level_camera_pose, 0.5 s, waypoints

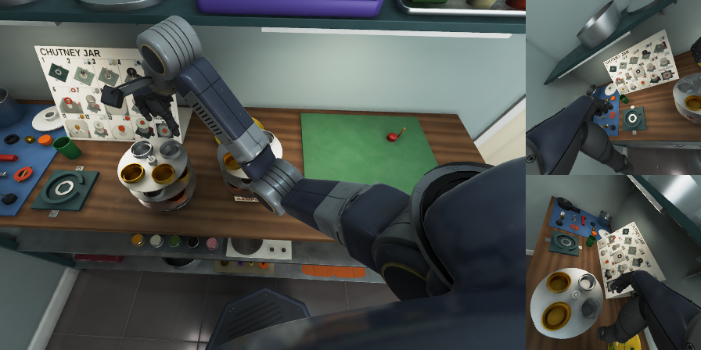R -234 394 401, 0 100 0, -79 0 62, 73, tips 15 3 124, 24 90 125, 6 92 125, -10 40 66, -21 39 59. L -510 262 207, 0 100 0, 38 0 -92, 96, tips 15 12 123, 21 -106 124, 4 -106 125, -13 -107 122, -28 -104 102. Base. Head -22 57. Camera 656, 0 84 54, 100 0 0
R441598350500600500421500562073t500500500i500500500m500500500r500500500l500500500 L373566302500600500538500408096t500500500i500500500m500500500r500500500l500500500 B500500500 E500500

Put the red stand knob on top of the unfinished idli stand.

R468598357500600500421500562049t500511500i500487500m500486500
